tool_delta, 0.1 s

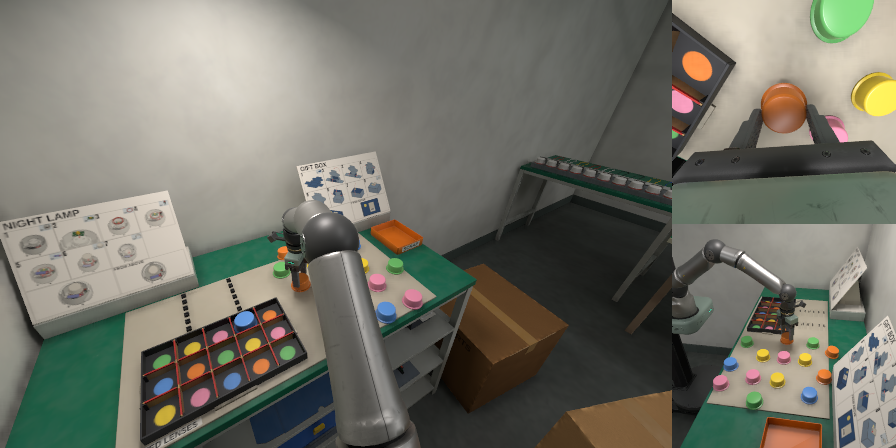R -122 630 695, 0 100 0, 24 0 97, 57. Base. Camera 708, 0 52 86, 100 0 0

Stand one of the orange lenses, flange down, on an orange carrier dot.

R510481479500500500495 B500500500
